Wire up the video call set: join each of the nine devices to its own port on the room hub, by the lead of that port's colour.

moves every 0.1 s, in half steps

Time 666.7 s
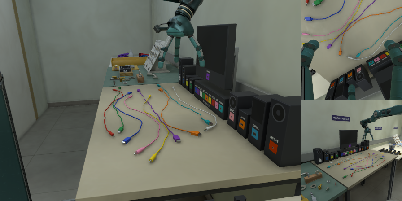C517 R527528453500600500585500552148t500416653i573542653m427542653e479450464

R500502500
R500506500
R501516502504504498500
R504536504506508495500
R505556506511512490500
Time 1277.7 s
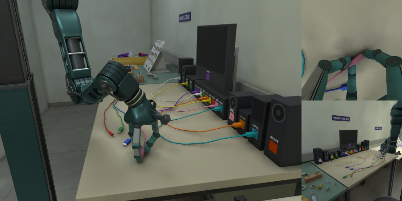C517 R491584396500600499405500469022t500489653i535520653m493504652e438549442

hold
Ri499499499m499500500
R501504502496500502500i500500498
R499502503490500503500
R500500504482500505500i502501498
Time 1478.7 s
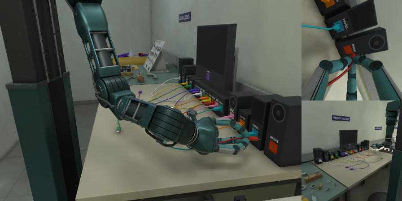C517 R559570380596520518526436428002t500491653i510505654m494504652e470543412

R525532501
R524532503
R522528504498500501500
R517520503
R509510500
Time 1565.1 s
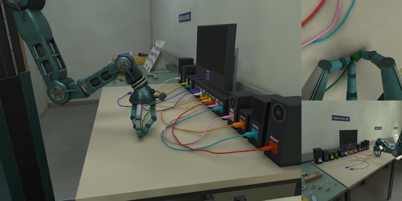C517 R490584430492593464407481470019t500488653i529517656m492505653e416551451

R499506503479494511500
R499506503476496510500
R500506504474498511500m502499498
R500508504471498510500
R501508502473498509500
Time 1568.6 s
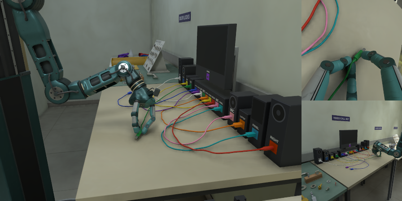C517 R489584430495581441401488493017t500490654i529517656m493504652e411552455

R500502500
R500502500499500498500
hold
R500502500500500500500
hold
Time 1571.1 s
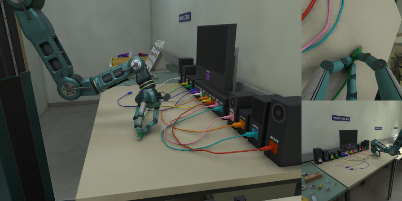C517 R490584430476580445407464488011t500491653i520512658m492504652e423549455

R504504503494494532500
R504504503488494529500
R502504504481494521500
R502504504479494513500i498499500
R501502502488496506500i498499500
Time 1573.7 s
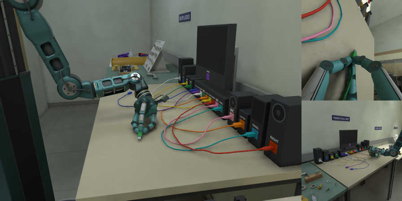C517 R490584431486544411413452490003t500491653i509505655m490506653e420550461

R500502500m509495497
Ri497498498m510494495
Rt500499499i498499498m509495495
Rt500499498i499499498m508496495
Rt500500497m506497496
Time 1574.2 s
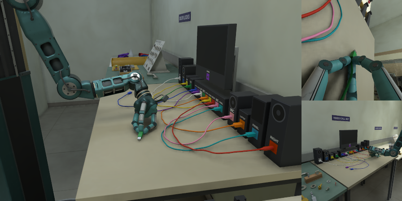C517 R490584431486544411413452490002t500488653i509505654m494503653e419550461

Rt500502497i498499497m503498497
Rt500504498i496498497m501500498
Rt500506499i494497496m498501499
hold
Rt500501501i498499500m499501502
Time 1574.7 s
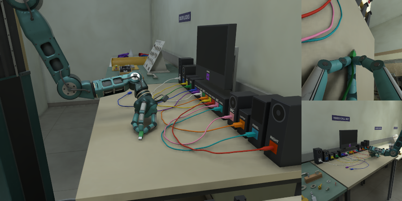C517 R490584431486544411413452490002t500490652i509505652m493504651e419550461

Rt500500501i496498500
Rt500501501i494497500m500500501
Rt500502500
Rt500504499i493496498
Rt500505498i492496496
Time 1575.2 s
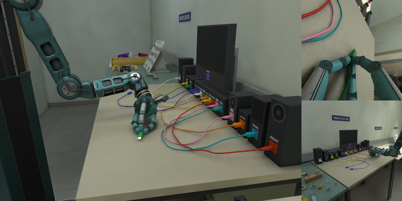C517 R490584431486544411413452490003t500488654i508504654m492504653e419550461

hold
R501496502
R499488503
R500484504
R498482505
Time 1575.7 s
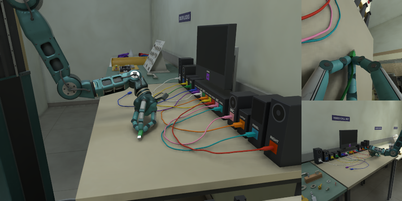C517 R490582432486544411413452490002t500489654i507504654m492504653e419550461

R500480504
R500480504
R499488503
hold
R500502500
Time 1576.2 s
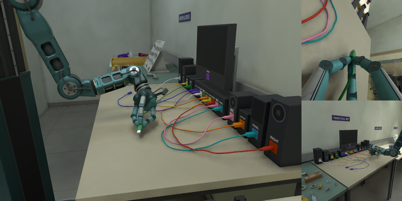C517 R489578433486544411413452490002t500489654i507504654m492504653e420550461

hold
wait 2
R502498504500496500500
R504496507498490501500
R505494511497482499500
R508492512497478499500
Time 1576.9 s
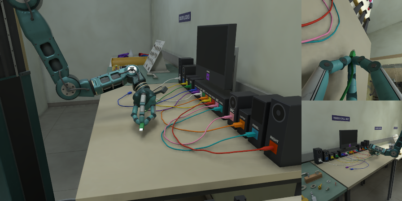C517 R491576434494543410414452483002t500489654i507504654m492504653e418550461

R510488515498472501500
R512484519496468502500
R513484521496464500500
R514484520496462500500
R514484520496462502500
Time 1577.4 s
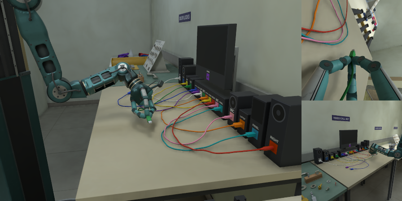C517 R495572439522540411423451459002t500489654i507504654m492504653e410552459

R514482520498462501500
R514484520497462499500
R514484520496464500500
R514484520496464502500
R517484521496462502500
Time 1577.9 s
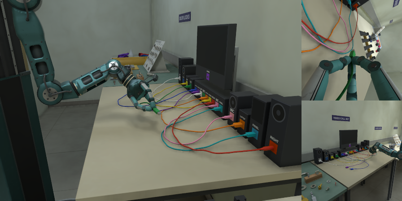C517 R499567444547538421439449439002t500489654i507504654m492504653e402554456

R526490534496462500500
R536498549496462497500
R542502562496462497500
R545504567496462497500
R548504568496462497500
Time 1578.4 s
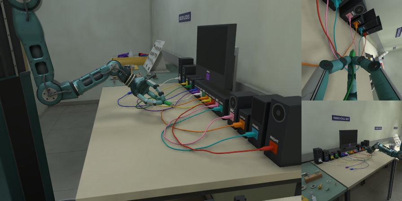C517 R510566460574535442465447423002t500489654i507504654m492504653e402554456

R549504567496462497500
R548504568495464498500
R549506570495462498500
R548506572496462497500
R549506571496462497500
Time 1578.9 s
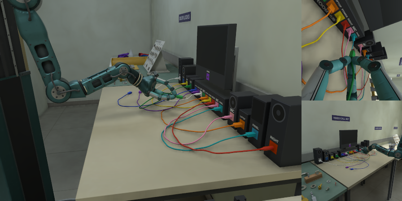C517 R523566479590531469491444418002t500489654i507504654m492504653e409553459

R547504570496462497500
R549502570496462496500
R547504570496462496500
R546506569496462497500
R543510563495466498500
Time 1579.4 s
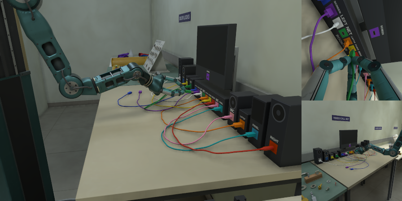C517 R536567499596527499516441421002t500489654i507504654m492504653e420549462

R539514554495472498500
R531522538497480499500
R527528522500488500500
R526532512500494500500
R523532506
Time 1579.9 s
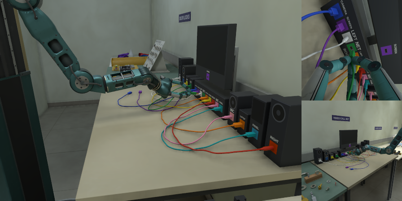C517 R544573507596526511525439425002t500489654i507504654m492504653e430545465

R521526503
R517518503
R509510500
hold
hold
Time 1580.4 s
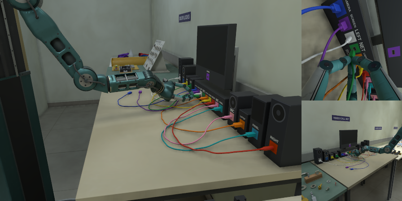C517 R547576507596526511526439425002t500489654i507504654m492504653e434543466

R500502500
hold
hold
R504500504500504500500
R508498507502506499500
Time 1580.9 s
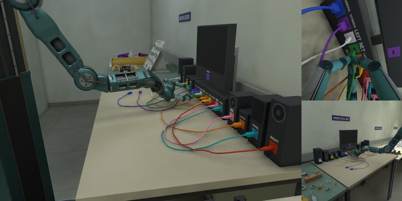C517 R548576507596526510524439425002t500489654i507504654m492504653e434543467

R508500507502506499500
R505502502
hold
R502502499
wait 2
R502502499
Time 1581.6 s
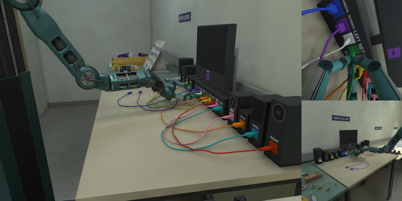C517 R549576508596526508523439424002t500489654i507504654m492504653e436542468

R504504498
R505504497
R505504497
R506502499
R505502502
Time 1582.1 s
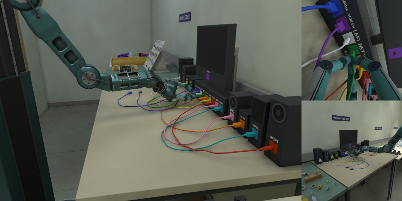C517 R550576507596526508523439424002t500489654i507504654m492504653e437542468

hold
hold
hold
hold
R502502499t500501497i502501498
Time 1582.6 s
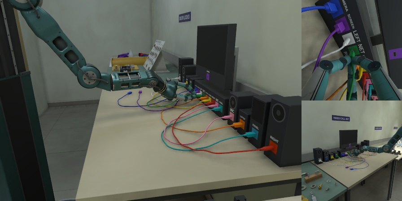C517 R550576508596526508523439424002t500489654i507504654m492504653e437541468

R504504500t500502496i505503499
R507504501t500503495i506503499
R505504502t500504497i502501499
R504504500t500502500i497498499
R504504500t500500504m501499500
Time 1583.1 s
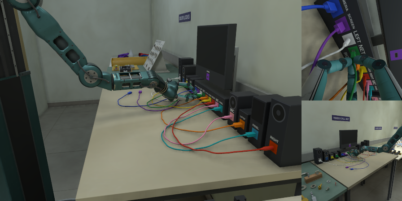C517 R552577508596526508523439424004t500491650i511506653m492505653e439540468

Rt500500504i493496499m502499499
Rt500499504i493496500
Rt500498503i493496500m504498498
Rt500498501i492495498m505497497
Rt500499498i492496497m507496496
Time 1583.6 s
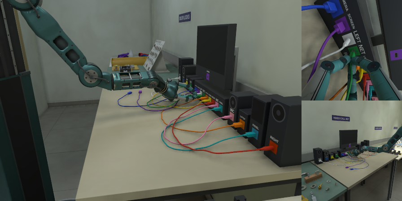C517 R552577508596526508523439424002t500487656i505503654m492505653e439540468

Rt500496497i495497495m508495495
hold
Rt500507497i504502500m499500501
Rt500513496
Rt500516495
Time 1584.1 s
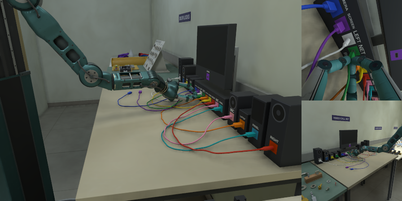C517 R552577508596526508523439424003t500490653i507504653m491505653e439540468

Rt500516494
Rm505497498
Rt500504498m507496495
R504502500t500498499m509495494
R504500503t500493500m511494493
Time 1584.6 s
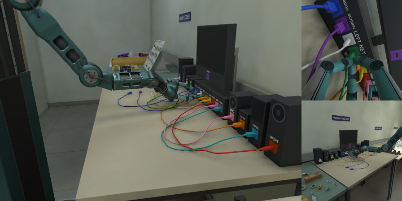C517 R552577508596526508523439424000t500494651i509505653m493504652e439540469

R504498503t500492501m505497498
R502498504t500496501m501500500
Rt500501501m498501501
Rm498501501
hold
R497502499t500497500i503502500m495503501
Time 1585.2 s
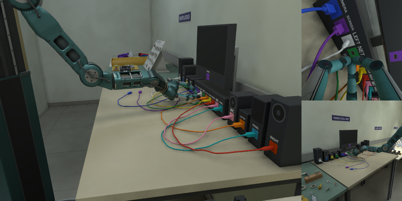C517 R552576508596526508523439424002t500489653i509505653m493504652e439540469

R487498497t500494499i506503499m493504500
R473492496
R456486493t500497500m496502500
R448482486500502504500
R447484471504506516500
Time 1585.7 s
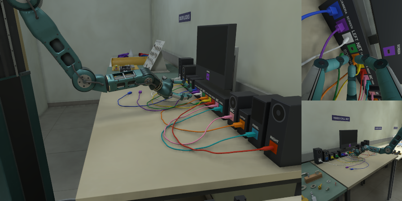C517 R544573507596527508523440424016t500483652i514508652m486508652e431545466

R451486455506510526500
R452492444508512529500
R448498441507512532500
R446498442508512534500
R446496442508514534500
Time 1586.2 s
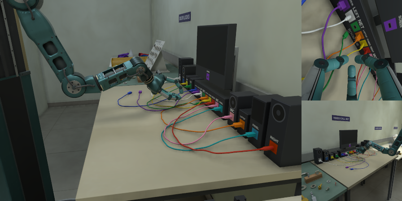C517 R531571495587549502530450418016t500483652i514508652m486508652e424549461

R446496442506514535500
R447498444505514533500
R452498450506512530500
R458498456505512527500
R467498465504510521500
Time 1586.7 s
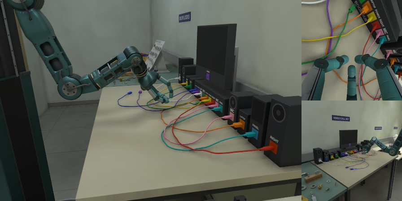C517 R516570479568573496532465412016t500483652i514508652m486508652e423549457

R476500474503506514500
R488502486502502508500
hold
hold
hold
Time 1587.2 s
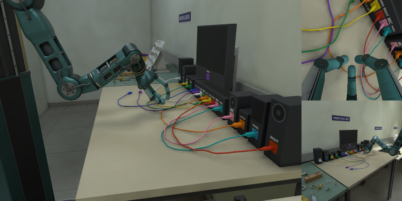C517 R513570476563577495532469411016t500483652i514508652m486508652e423549456

hold
B503500505
B510500516
B519501532
R504504503 B528501549
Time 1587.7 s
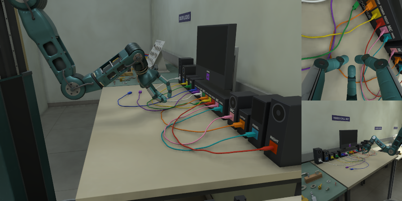C517 R516570482564577499537468412016t500483652i514508652m486508652e427549457

B535502561
B541503570
B544503577
B546504578
R499502503 B546504578
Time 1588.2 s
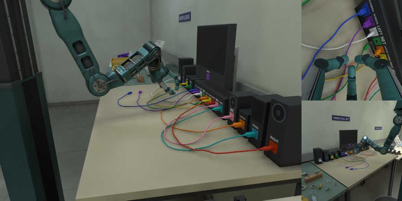C517 R528570514562577515558468425016t500483652i514508652m486508652e446549466

B543504573
B539503565
B533503554
R497500499 B525502541
R498500496 B516501526
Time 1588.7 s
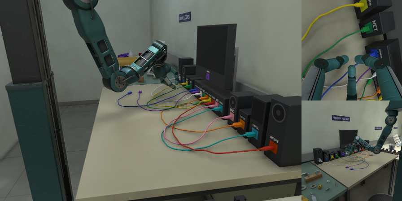C517 R531570541557578527572468438016t500483652i514508652m486508652e461549479

B508501510
R497500495
hold
hold
hold
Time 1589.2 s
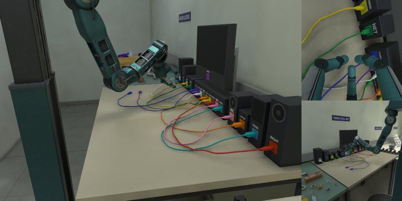C517 R531570541557577528572468439016t500483652i514508652m486508652e463549480

hold
B500500500
hold
Re496490497
R500504500e493482495
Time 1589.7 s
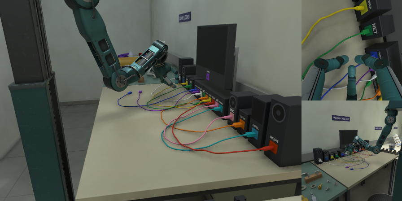C517 R531570542557577528572468438016t500483652i514508652m486508652e463549480

Re492476493
Re490474494
Re490470494
Re489466492
Re489464492
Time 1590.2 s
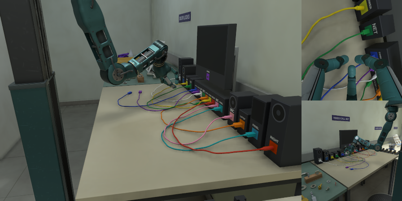C517 R531570542557577528572468439016t500483652i514508652m486508652e460541478

Re490462494
Re492462493
Re493460495
Re493460495
Re494460496
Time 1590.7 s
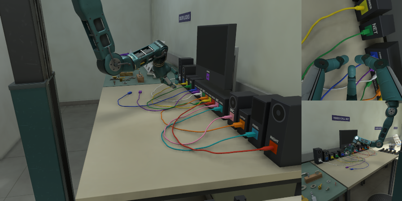C517 R531570542557577528572468439016t500483652i514508652m486508652e458531477

Re496460496
Re496460497
R499502498e497466499
Re499474498
Re500480500
